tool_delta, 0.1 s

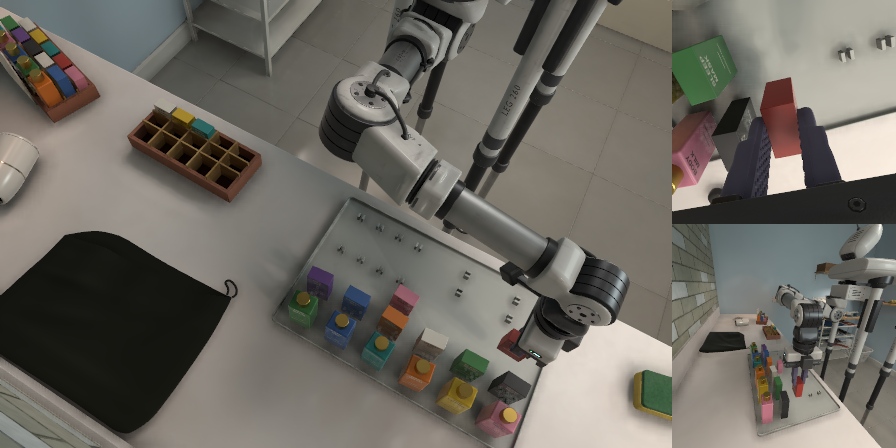R 340 790 212, 0 100 -1, 56 1 83, 21. Base. Camera 901, 5 89 46, 100 -5 0

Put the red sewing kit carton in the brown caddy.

R555504486500500500479 B500500500
